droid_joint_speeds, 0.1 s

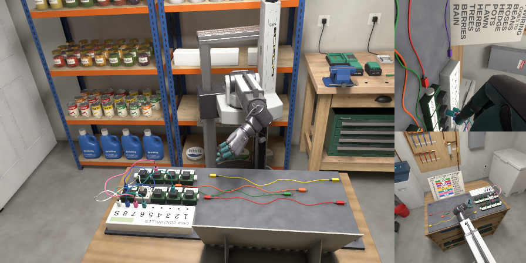R joints 3 100 67 -56 -69 -1, 651 -212 139, -23 -79 -57, 96 -28 0, 6, tips 15 29 122, 15 66 123, 6 36 87, -9 31 78, -18 32 70. Torso joints 555. Base. Camera 1678 -334 925, -84 4 -54, 9 99 -7

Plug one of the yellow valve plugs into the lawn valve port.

[0.02, -0.35, -0.112, -0.11, 0.28, 0.20, 0.93, 0.000, 0.000, 0.000, 0.000, 0.000, 0.000, 0.000, 0.000, 0.000, 0.000, 0.000, 0.000, 0.000, 0.000, 0.000, 0.000, 0.000, 0.000, 0.00]
